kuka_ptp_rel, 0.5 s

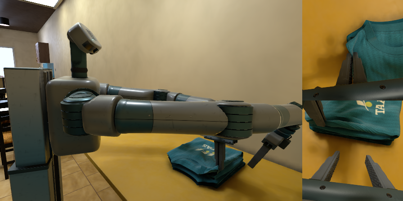R joints 93 29 -99 41 -60 91 -101, 764 -298 917, -14 36 -92, 93 37 0, 69. L joints 87 -15 -87 56 -94 85 -88, 626 -245 884, 2 -12 -99, -36 93 -12, 4. Torso joints 641. Base. Camera 109 -759 1293, 33 93 -18, 94 -33 3

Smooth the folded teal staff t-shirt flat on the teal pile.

L: PTP_REL {A1 -0.03, A2 -2.93, A3 -1.25, A4 -4.79, A5 -0.04, A6 1.69, A7 -1.19}
L: GRIP(5.8)
